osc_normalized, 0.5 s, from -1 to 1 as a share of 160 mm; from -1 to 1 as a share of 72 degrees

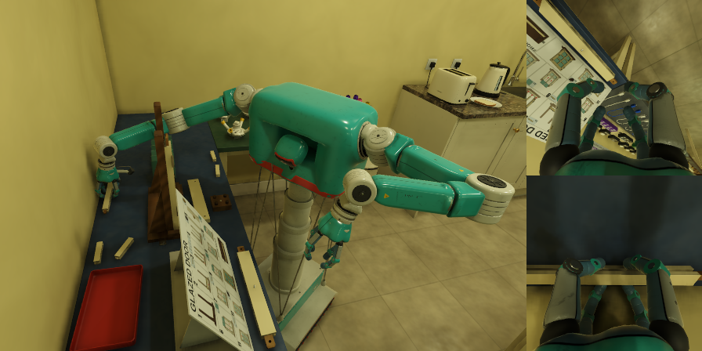R 519 -597 777, 10 -8 -99, 98 17 8, 38, tips 0 -26 123, 26 0 123, 0 26 123, -26 0 123. L 410 301 987, 29 -15 -95, -83 45 -33, 42, tips 0 27 123, 27 0 123, 0 -28 123, -28 0 123. Base. Camera 957 508 1585, -67 -50 -55, -63 77 7

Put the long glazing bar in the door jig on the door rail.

[0.001, 0.002, -0.006, 0.000, 0.000, 0.000, 0.56, 0.000, 0.032, 0.000, -0.026, 0.000, -0.003, 0.000, -0.033, -0.001, 0.033, 0.000, -0.001, 0.000, 0.000, 0.000, 0.000, 0.000, 0.000, 0.34, 0.000, 0.000, 0.000, 0.000, 0.000, 0.000, 0.000, 0.000, 0.000, 0.000, 0.000, 0.000, 0.000, 0.000, 0.000]
